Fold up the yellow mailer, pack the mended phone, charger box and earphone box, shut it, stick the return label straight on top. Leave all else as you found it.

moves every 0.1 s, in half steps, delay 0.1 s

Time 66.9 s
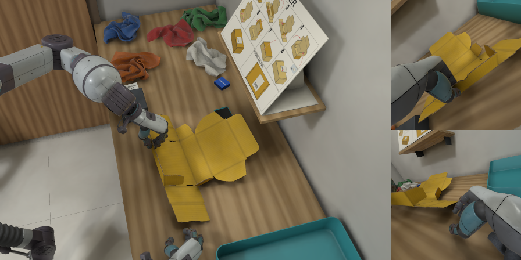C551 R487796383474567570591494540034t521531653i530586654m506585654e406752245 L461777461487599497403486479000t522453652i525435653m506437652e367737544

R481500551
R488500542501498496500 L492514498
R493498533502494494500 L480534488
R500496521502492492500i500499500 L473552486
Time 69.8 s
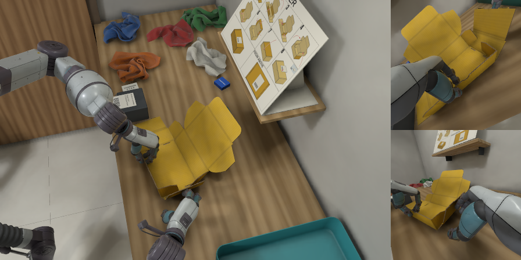C551 R483784407471574561575478562066t521516653i529606654m506600654e420758260 L452795459488599497404488476000t526454653i534435654m506439651e359745543

R478474533486504490500i501498500
R478476535486504490500i501496500
R479480538486506490500i501496500
R481484536488506490500i500496500
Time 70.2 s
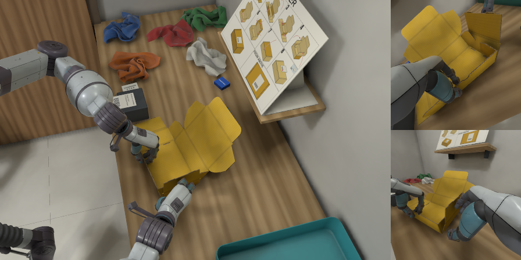C551 R479779413478581554576479562067t521516653i530606654m506600654e424759264 L452795459488599497404488476000t526454653i534435654m506439651e359745543

R489490524491504493500i500496500
R497496510
Ri500497501
hold
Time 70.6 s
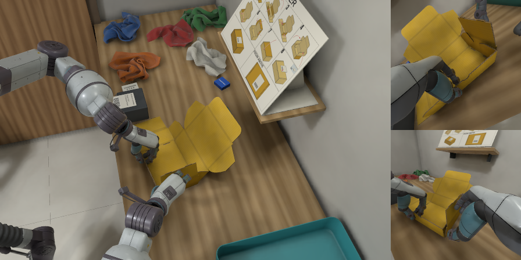C551 R476776418484586549577480561065t521516653i530601654m506600654e426762269 L452795459488599497404488476000t526454653i534435654m506439651e359745543

hold
hold
R501502502
R501504504
hold
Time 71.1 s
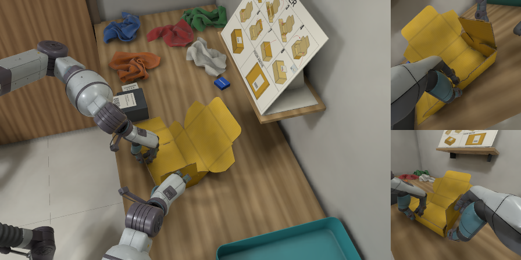C551 R476776418484585549577479561064t521516653i530599655m506600654e426762269 L452795459488599497404488476000t526454653i534435654m506439651e359745543

hold
Ri501500499
hold
L501518498
Ri500501500 L504520501
R495502511497504497500 L506520502
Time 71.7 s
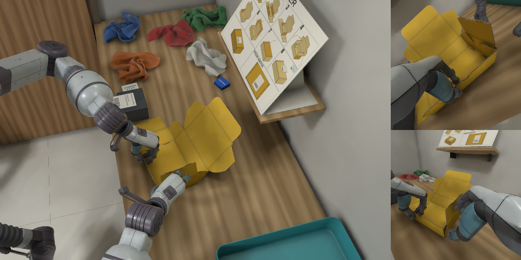C551 R476777418484585549577480561064t521516653i530599654m506600654e426763269 L452795459488599497404487476000t526454653i534435654m506440651e359745543

R484504529493510490500
R475512543491516481500
R475518545489518474500
R478524542486518469500i500501501
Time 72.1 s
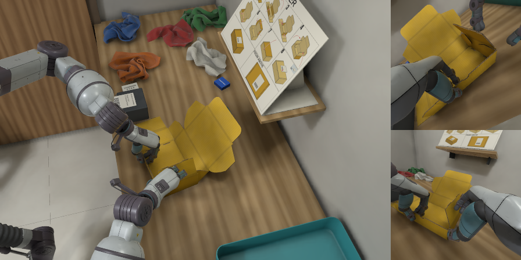C551 R473778424496589546579475555064t521516653i530599654m506600654e426768275 L453795459487599497404487476000t526454653i534436653m506440651e359745543

R483530537482516468500
R491532533478514469500i500502501e497544562
R498532531475510470500
R502528521479506478500
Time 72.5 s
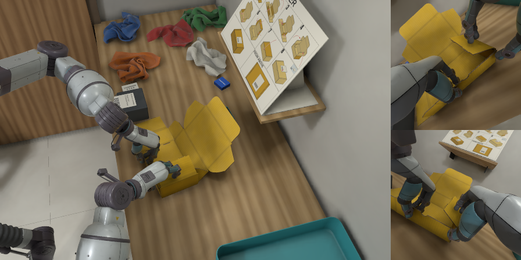C551 R471783430521592534578464550064t521516653i529600655m506600654e423780287 L453795459487599497404487476000t526454653i534436653m506440651e359745543

R503518511487502488500i501501500
hold
R504506501498500501500
hold
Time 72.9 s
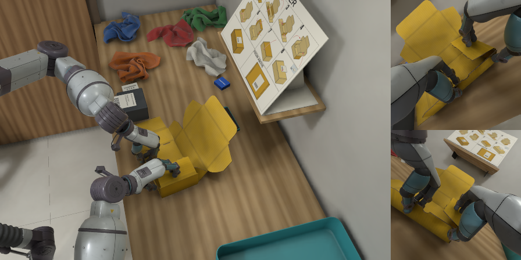C551 R471785431529592527576461552064t521516653i530601655m506600654e424782293 L453795459487599497404487476000t526454653i534436653m506440651e359745543

R503508503 L502516501t499484494i497509496m500502499
Rt500506500i500497500m500498500 L502512501t499500500i500501500m500501500
R504508501t501511499i500493499m500496499 L502508501t500501500i500499500m500499500
R504508501t501514499i499491499m500495499 L502502501i501499500
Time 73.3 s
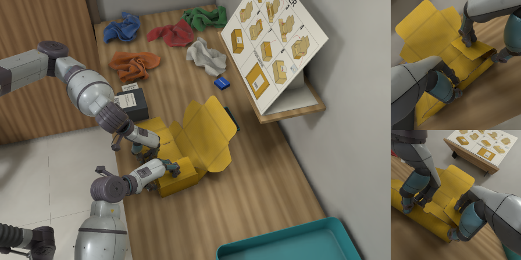C551 R471785431529592527576461552063t521517653i530601655m506599654e424782293 L453796459487599497404486476000t526457653i533435654m506440651e359745543

R504508501t501512499i499492499m500497500 L500498500t500499500i500499500m500498500
Rt500510499m500498500 Lt500500499i500499500m500498500
Rt500505500i500493500 Lt500504499i501496499m500494500
Rt500503500i500495500 Lt497509500i500489500m500487502
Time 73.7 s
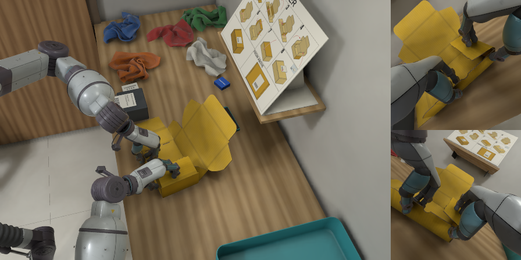C551 R471785431529592527576461552055t521522653i529600654m506595654e424782293 L453796459486599497404486477002t526457653i534432654m506437651e360745543

Rt500502500m500501500 L502498501t497511501i497484500m500483503
Rt500501500i501496500 L502496501t497511501i497485501m500483503
Ri501497500 L502482501t498511500i497489500m500485501
Rt501500500 L500458500t498511500i498491501m500487501
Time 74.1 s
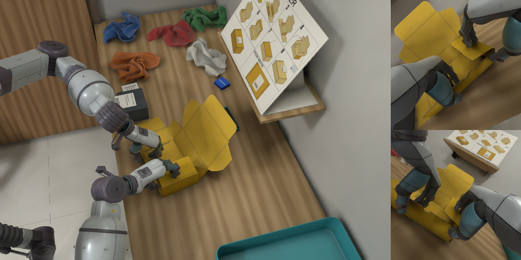C551 R471785431529592527576461552056t521521653i529600655m506595654e424782293 L453795459486599497404486477032t523469653i532415654m506418654e360745543

L499440502t499511500i499490500m500488500e512472510
Rm500501501 L501434502498500499500t499507500
Ri500498500 L501436513493500496500t500503500m500496500
Rt499500500 L500442531486498490500
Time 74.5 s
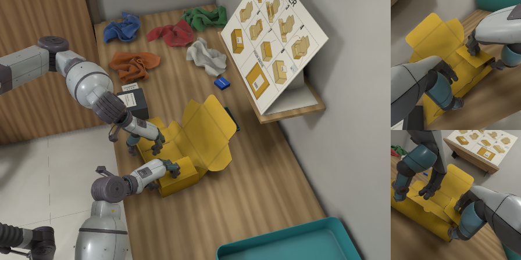C551 R471785431529592527576461551057t522520653i530600655m506596654e424782293 L453782459487599496404487477056t521481653i530404654m506404654e362740544

L499454548479496486500
L499468556474494482500
L500476558472494482500
L500476560472494480500
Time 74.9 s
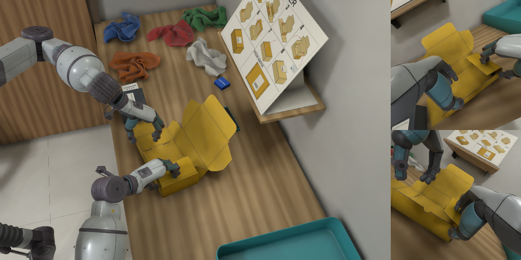C551 R471785431529592527576461552058t521520653i529600655m506597655e424782293 L453773468498598481403493475057t522481653i530404654m506404654e348733551

L500476558472494480500
L500478558472494480500
L502480561472496482500
L505484562472496482500
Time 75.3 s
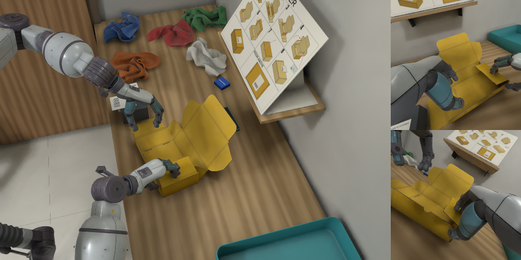C551 R471785431529592527576461552058t521520653i529600655m506597655e424782293 L454767479513592463404502472057t522481653i530404654m506404654e327723556

L515492566471496484500
L523504573471500486500
L534516578470502489500
L546528580473504494500
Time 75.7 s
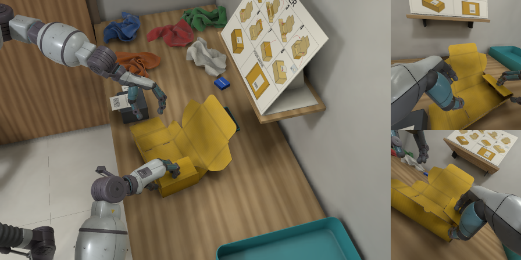C551 R471785431529592527576461552058t521520653i530600655m506597655e424782293 L458766493522581445405506471057t522481653i530404654m506404654e314713557

L553536577476506497500
L554538573478508498500
L552540573478508498500e539574486
L552540573478508498500
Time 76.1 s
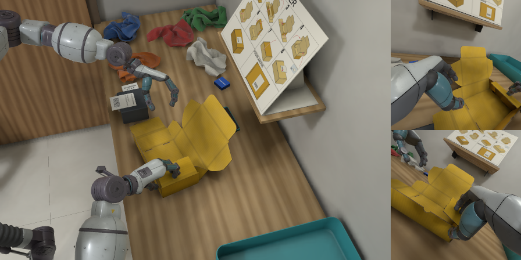C551 R471785431529592527576461552058t521520653i530600655m506597655e424782293 L468772508520569431403503475057t522481653i530404654m506404654e319720556

L555542572476508497500
L557538572478508496500
L544534558482506497500
L523518529
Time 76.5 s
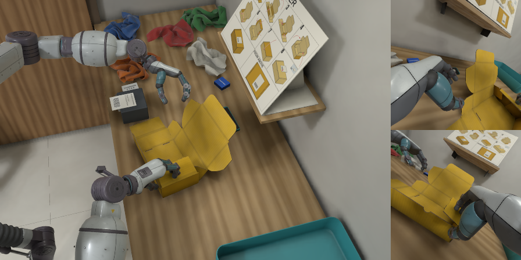C551 R471785431529592527576461552058t521520653i530600655m506597655e424783293 L479780523517556419402501480057t522481653i530404654m506404654e331738551

hold
L498498499
hold
hold
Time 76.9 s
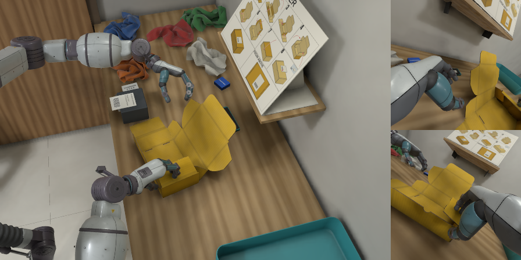C551 R471785431529592526576461552059t521519653i530600655m506597655e424783293 L481781525517554418402501481057t522481653i530404654m506404654e335743549

hold
L502502501
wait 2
L516498459500498500500
L527494418500496500500e511498499
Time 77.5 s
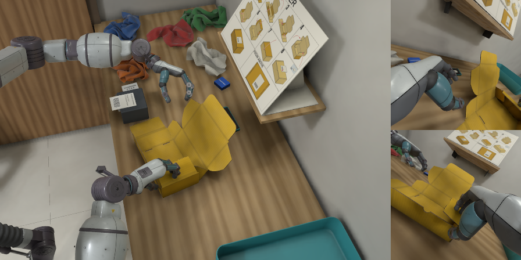C551 R471785432529592526576461552059t521519653i530600655m506597655e424783293 L481781525517555418402501481057t522481653i530404654m506404654e335743549

L520490408501494498500e501490504
L502482428501492496500
L479478450501490496500
L465470469500490494500
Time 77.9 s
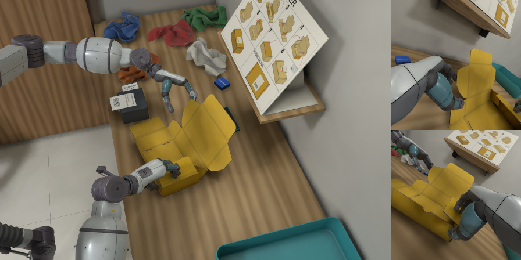C551 R471785431529592527576461552059t521519653i530600655m506597655e424783293 L484779509521555419403502477057t522481653i530404654m506404654e334741550

L459476476500492494500
L460484474500492494500
L461488475501492496500i499501500
L461490477501494496500
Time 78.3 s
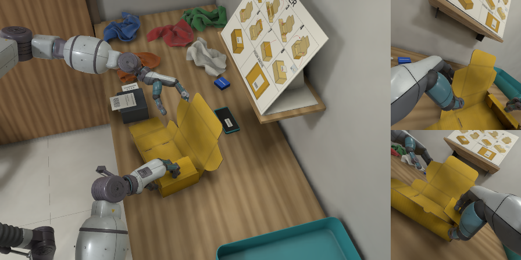C551 R471785432529592526576461552059t521519653i530600655m506597655e424783293 L477774503529554421405506470057t522481653i530403654m506404654e324734553

L461490477499494496500
L463492477499494496500i500501501
L463492477501492496500
L465492476501494496500
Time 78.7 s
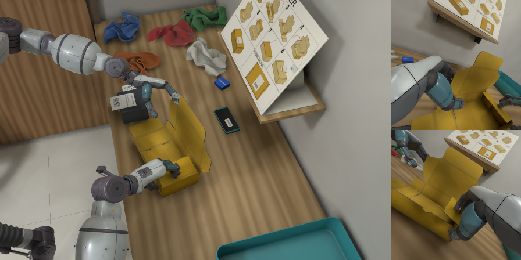C551 R471785432529592526576461552059t521519653i530600655m506597655e424783293 L469772498535553423407510465057t522481653i529404655m506404654e316725555

L478494483501496496500
hold
Li501501499
Rt501501500
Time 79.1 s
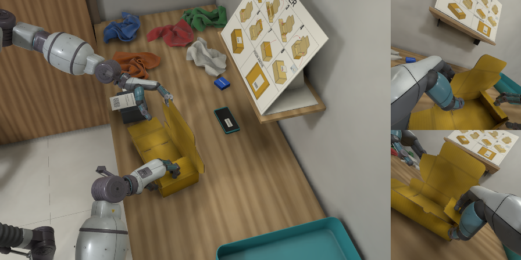C551 R471786431529592526576461552059t521519653i530600655m506597655e424783293 L464771495539553425409512461057t522481653i529404655m506404654e313718556

Li500500499
Li500499500
L498498499
hold
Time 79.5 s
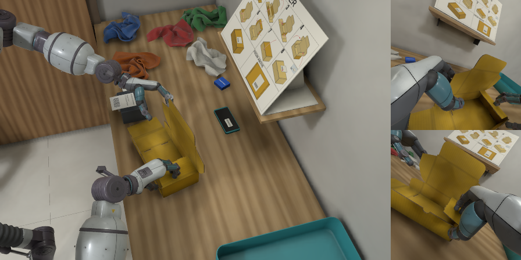C551 R471786432529592526576462552058t521519653i530599655m506596655e424783293 L464771495539553425408512462057t522481653i530404654m506404654e313719556

hold
L501500498
hold
Li500501500
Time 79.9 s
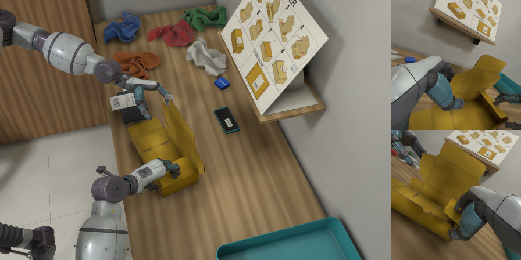C551 R471786432529592526576462552058t521519653i530599655m506596655e424783293 L464770495539553425408512462057t522481653i530403655m506404654e313718556

R501504502492498500500
R505504505480496498500
R506504508469494500500
R508504508466492503500e555468540
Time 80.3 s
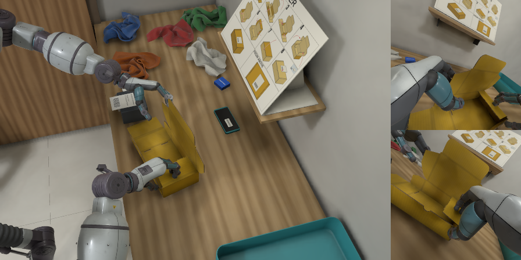C551 R472786432529594518575466557058t522519653i530599655m506596655e427782296 L464770495539553425408512462057t522481653i530404655m506404654e313718556

R509502507467488505500
R511500505470484510500
R510498503472482517500
R512496501476482520500
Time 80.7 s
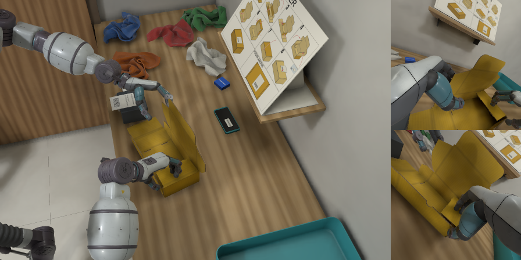C551 R473786432525597500570482569058t522519653i530598655m506596654e437775303 L464770495539553425408512462057t522481653i530404655m506404654e313718556

R512494501478482521500
R510494501478480521500
R510494501479480523500
R510494501479482523500t499498500m500503500
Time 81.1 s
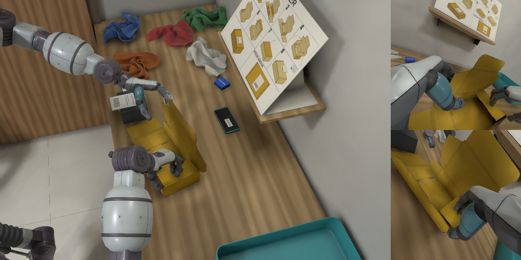C551 R474784432512598486560504580057t522520653i530598655m506596654e446767309 L464770495539553425408512462057t522481653i530404655m506404654e313718556

R508496500482486518500i501500500m500504500
Ri501500500
Rt500499500i500499500m499504501
Ri499500500
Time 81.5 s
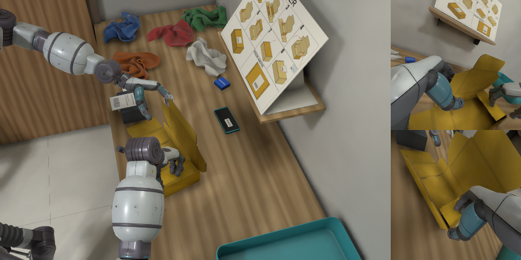C551 R475783432504597477553517583060t521518653i530599655m506598654e451763314 L464770495539553425408512462057t522481653i530404655m506404654e313718556

R500500500500500500500
hold
hold
hold
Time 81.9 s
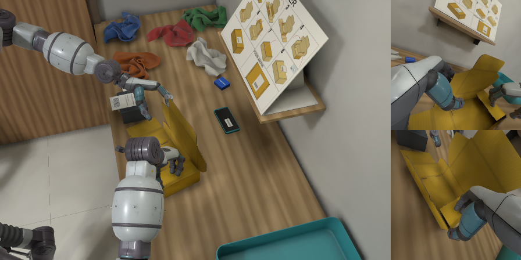C551 R475783432504597478553517583061t521518653i529598655m505599655e451762314 L464770495539553425408512462057t522481653i530404655m506404654e313718556

Ri501500500m501501500
R502504499
R505506497
R507510498 L502502501
hold
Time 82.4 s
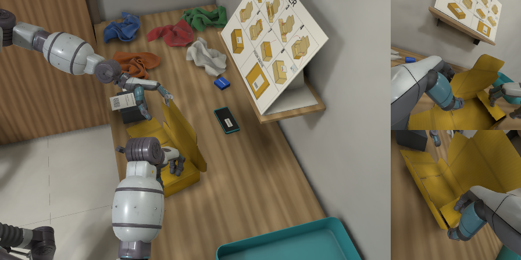C551 R476783432504597478552517583060t521518653i530598655m506599654e451762314 L464770495539553425408512462057t522481653i530404655m506404654e313718556

Rm500501501
hold
Ri499501500m499502502
R503506497499496502500
R507506496498484506500 L500500500
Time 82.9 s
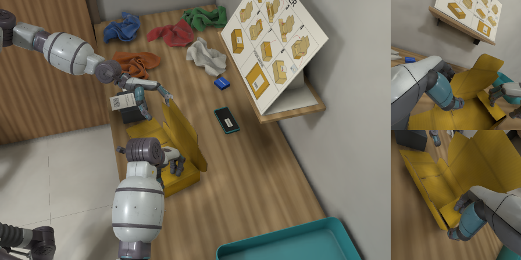C551 R476783432505597478552516584060t521518653i530598654m506598654e451763313 L464770495539553425408512462057t522481653i530404655m506404654e313718556

R514508496500472508500
R516508496500466508500
R516510496500464508500m500506502
R517510499500464508500m500508502
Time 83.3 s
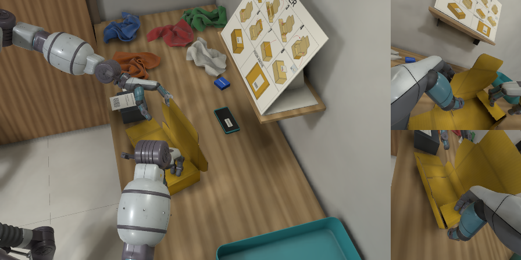C551 R478783431506598479533518593058t521518653i529599654m506594654e452761311 L464770495539553425408512462057t522481653i530404655m506404654e313718556

R517510499501464511500m500510502
R517512499502464509500m500511502
R515512498504464509500m499511502
R515514498508464508500m499510502
